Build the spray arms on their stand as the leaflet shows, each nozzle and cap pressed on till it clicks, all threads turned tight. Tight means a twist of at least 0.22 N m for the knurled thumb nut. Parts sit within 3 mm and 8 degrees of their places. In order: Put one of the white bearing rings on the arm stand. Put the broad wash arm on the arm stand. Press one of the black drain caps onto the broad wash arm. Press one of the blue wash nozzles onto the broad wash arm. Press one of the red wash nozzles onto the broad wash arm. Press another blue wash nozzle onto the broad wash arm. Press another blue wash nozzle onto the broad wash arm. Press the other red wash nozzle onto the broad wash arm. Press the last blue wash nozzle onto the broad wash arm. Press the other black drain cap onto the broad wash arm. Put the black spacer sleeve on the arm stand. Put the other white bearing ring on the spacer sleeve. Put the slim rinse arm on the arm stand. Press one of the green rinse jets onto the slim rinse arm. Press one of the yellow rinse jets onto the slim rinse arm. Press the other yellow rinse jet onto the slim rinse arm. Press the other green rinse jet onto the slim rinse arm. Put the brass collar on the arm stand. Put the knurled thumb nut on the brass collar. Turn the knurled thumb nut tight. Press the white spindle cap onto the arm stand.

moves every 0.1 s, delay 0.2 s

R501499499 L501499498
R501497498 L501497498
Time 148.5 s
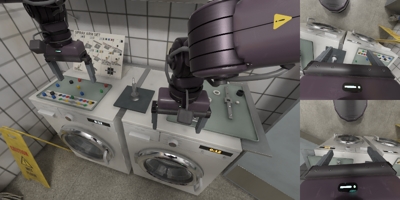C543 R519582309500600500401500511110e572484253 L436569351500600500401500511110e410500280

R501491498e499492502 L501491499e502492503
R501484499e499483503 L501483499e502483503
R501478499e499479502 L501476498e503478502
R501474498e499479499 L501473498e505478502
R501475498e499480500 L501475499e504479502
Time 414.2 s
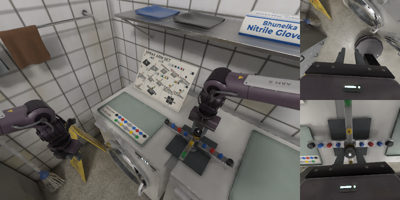C543 R555635340500600500573500432034e601540287 L417652318501600499599499484030e375552266

R499499498500555500500
R499499498500555500500e496500503
R499499498500554501500
R499499498500554501500e497499502
R499499499500554500500
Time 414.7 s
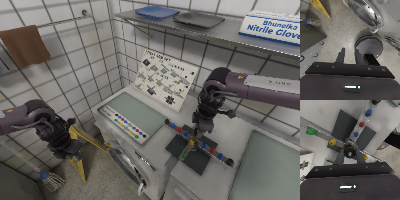C543 R555635340500600500478500402034e601540288 L417651318501600499599499484030e374552266

R499499499500554500500e498502502
R500499499500555501500e498498501
R500499499501555501500
R500499499501554500500
R500499499500553500500e501509501
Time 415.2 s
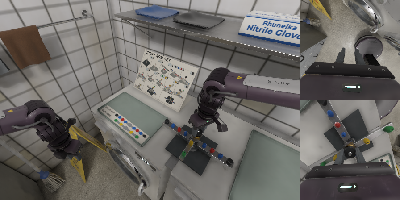C543 R555635340500600500405500469034e601540288 L417652318501600499599499484030e375552266

R500499499500536500500
R500499499500514500500
hold
hold
R500499499500500500512
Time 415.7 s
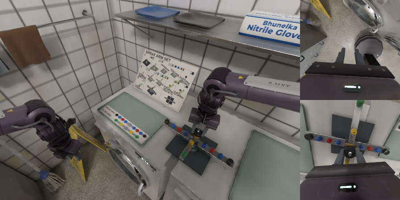C543 R555635340500600500409500541034e602543288 L417651318501600499599499484030e375552266

R500499499500496500500
R500499499500477501500
R501499499500456500500
R501500498500447500500e495490502
R501500498500446500500
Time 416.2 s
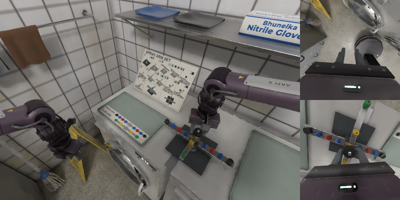C543 R555635340500600500402500518046e602543288 L417652318501600499599499484030e375552266

R501499499500446500500
R501499499500446500500e493488502
R501499499500446500500
R501499498500445500500
R502500498500446500500e493488501
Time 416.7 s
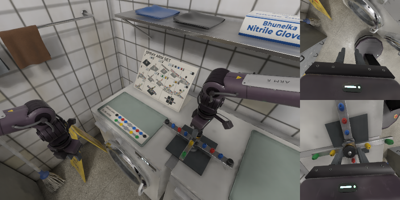C543 R555635340500600500434500425046e600537288 L417652318501600499599499484030e375552266

R501500499500446500500e495493501
R501499499500446500500
R501499499500446500500e499501501
R501499499500446501500
R501500498500446500500e500502501
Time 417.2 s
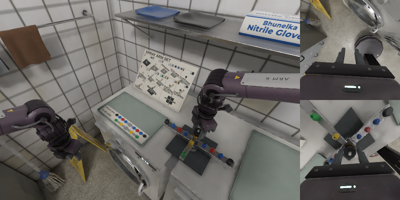C543 R555635340501600499531499405046e598532288 L417652318501600499599499484030e375552266

R501499499501445500500
R501500499500445500500e499501501
R501499499500446500500
R501500499500446500500e500502501
R501499499500446500500
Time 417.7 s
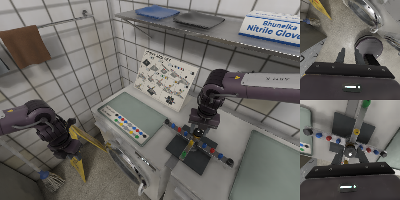C543 R555635340500600500598500479046e598532288 L417652318501600499599499484030e375552266

R501500498500446500500e500503501
R500499499500445500500
R501500499500446500500e500503501
R501499499500446500500
R501500498500446500500e500503501
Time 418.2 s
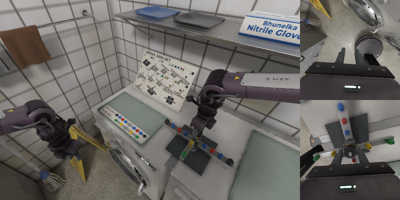C543 R555635340501600500567499574046e598532288 L417652318501600499599499484030e375552266

R501499499500446500500
R501499499499446500500
R500499499500446500500
R501500498500449500500
R501499498500468500500
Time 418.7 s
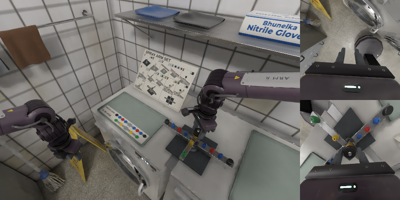C543 R555635340500600500471500596046e597530288 L417652318501600499599499484030e375552266

hold
hold
R501500499500500500460
R501500499500500500460
R501499499500500500460
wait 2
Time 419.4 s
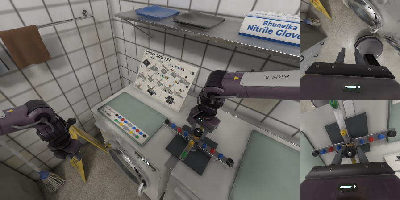C543 R555635340500600500437500578046e595527288 L417652318501600499599499484030e375552266

R500500499500500501464
R500500499500504501500
R500500499500523500500
R500500499500544500500
R500500499501553500500
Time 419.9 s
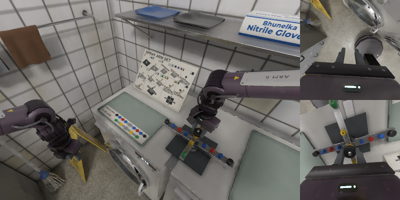C543 R555635340500600500439500579035e595528288 L417652318501600499599499484030e375552266

R501500499501554500500
R501500499500555500500
R501500499501555500500
R500500498501555500500e503510501
R500500498501554500500
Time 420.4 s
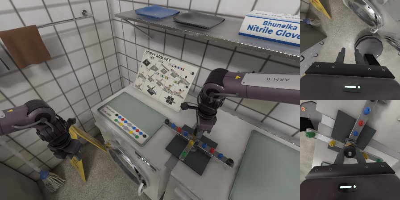C543 R555635340500600500528500596035e599534288 L417652318501600499599499484030e375552266

R500500498501554500500
R500500498501554500500
R500500498501554500500e498502502
R500500498500555500500
R500500498500555500500e497500502
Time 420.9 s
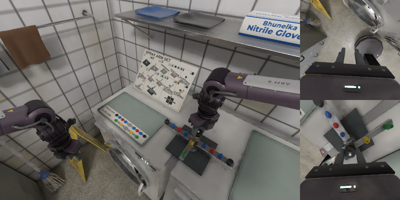C543 R555635340500600500597500524035e601541288 L417652318501600499599499484030e375552266

R500500498500554500500e497500502
R500500498500554500500e498502502
R500500498500554500500e497500502
R500500498500555500500
R500500498500555500500e497500502
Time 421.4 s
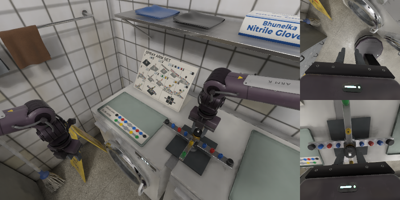C543 R555635340500600500570500429035e602540288 L417652318501600499599499484030e375552266

R500500498500554500500
R500500498500554500500e496500503
R500500498500554500500e497499502
R500500499500554500500e498502502
R500500499500555500500e498501502
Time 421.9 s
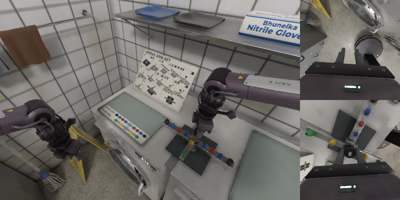C543 R555635340500600500474500403035e601540288 L417651318501600499599499484030e375552266

R500500499500555500500
R500500499500554500500e499501501
R500500499500555500500e497500502
R500500499500555500500
R500500499500551500500
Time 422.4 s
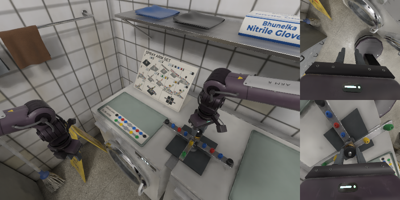C543 R555635340500600500404500473035e601541288 L417652318501600499599499484030e375552266

R500500499500531500500
R500500499500511500500
hold
hold
R500500499500499500510
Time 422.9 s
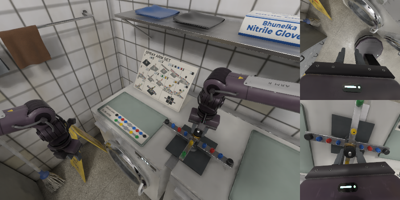C543 R555635340500600500409500541035e602544288 L417652318501600499599499484030e375552266

hold
hold
hold
R501499498500496500500e498496501
R501499498500477500500e497493501
R501499499500456500500
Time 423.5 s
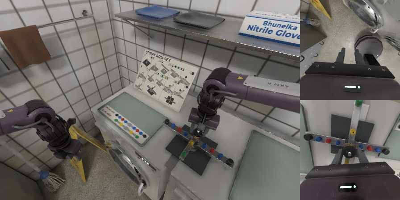C543 R555635340500600500409500541045e602544288 L417652318501600499599499484030e375552266

R501500499500448500500e495491502
R501499499500446500500
R501499499500446500500
R501499499500446500500e495490501
R501500498500446500500
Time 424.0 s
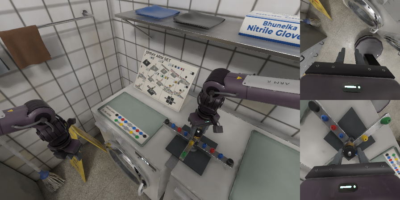C543 R555635340500600500406500467045e601539288 L417652318501600499599499484030e375552266

R501499498500446500500e492487502
R501499499500446500500
R501499499500445500500e495496502
R501500498500445500500
R501500499500446500500e499502501
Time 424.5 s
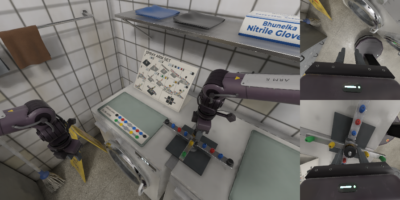C543 R555635340500600500480500402045e598533288 L417652318501600499599499484030e375552266

R501499499500446500500
R502500499500446500500e500502501
R501499499500446500500
R501500498500446500500e499501501
R500499499500445500500e499502501
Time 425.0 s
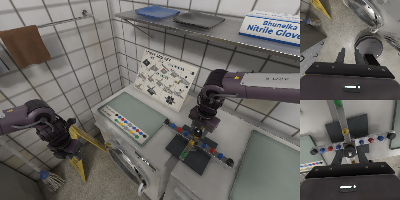C543 R555635340501600500574500433045e598532288 L417652318501600499599499484030e375552266

R501499499500445500500e500503501
R501499499500446500500
R501500498500446500500e499501501
R501500499500446500500e501505501
R501500499500446500500
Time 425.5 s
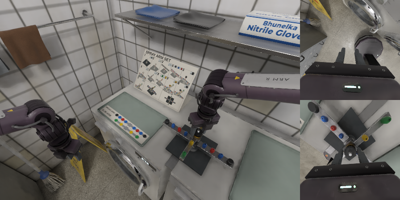C543 R555635340501600500595499530045e598532288 L417652318501600499599499484030e375552266

R501499499500445500500e498501502
R500499499500445500500
R501500499500446500500e499501501
R501499499500446500500e500503501
R501499498499446500500
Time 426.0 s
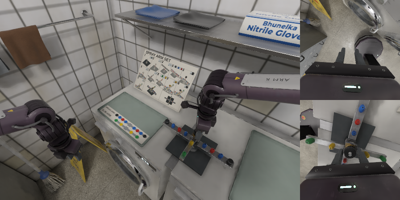C543 R555636340500600500522499597045e598532288 L417652318501600499599499484030e375552266

R501500499500450500500
R501500499500469500500
R501499498500489500500
hold
R501500499500500500460
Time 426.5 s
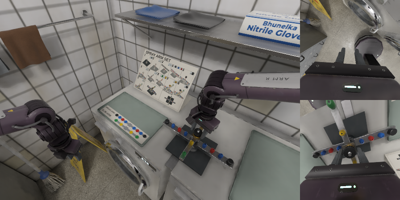C543 R555636340500600500439500579045e597530288 L417652318501600499599499484030e375552266

R501500499500500500460
R501499498500500500460
R501499498
hold
R501500499500501500466
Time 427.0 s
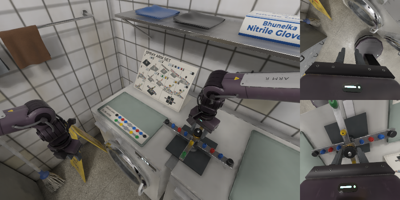C543 R555635340500600500437500578045e597530288 L417652318501600499599499484030e375552266

R501500499500504500500
R501500499500523500500
R501500499500544500500
R501500499500553501500
R501500499500554500500
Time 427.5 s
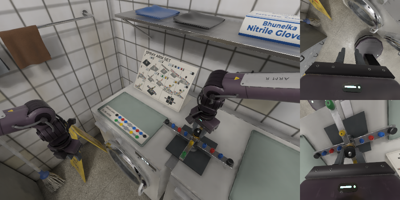C543 R555635340500600500450500586033e597531288 L417652318501600499599499484030e375552266

R501500499500554500500e503510501
R501500499501554500500
R501500499501554500500
R501500498501554500500
R501500498501555500500e501508501
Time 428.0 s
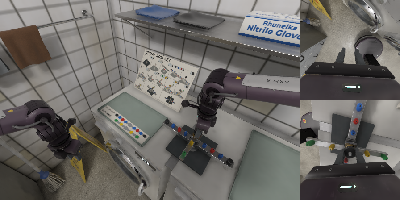C543 R555635340500600500548500588033e600537288 L417652318501600499599499484030e375552266

R500500498500555500500e497499502
R500500498500554500500
R500500498500554500500e499501501
R500500498500555500500
R500500498500554500500e497499502
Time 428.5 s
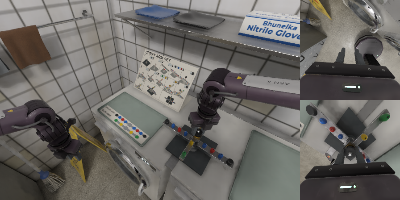C543 R555635340500600500600500504033e601541288 L417652318501600499599499484030e375552266

R500500498500554500500
R500500498500554500500e498503502
R500500498500555500500e497499502
R500500498500554500500
R500500498500554500500e497500502
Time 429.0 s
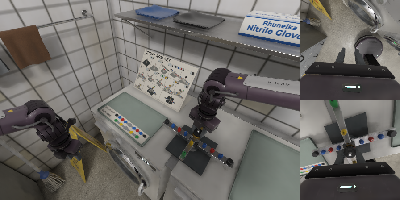C543 R555635340500600500554500416033e602541288 L417652318501600499599499484030e375552266

R500500498500554500500
R499500499500554500500e498502502
R499500499500555500500e496499503
R499500499500555500500e498502502
R500500499500554500500e497500502
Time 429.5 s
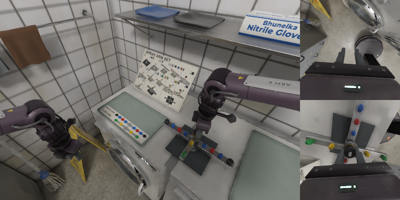C543 R555635340500600500455500411033e602541288 L417652318501600499599499484030e375552266

R500500499500555500500
R500500499500555500500
R500500499500554500500e500510502
R500500499500550500500
R500500499500532500500
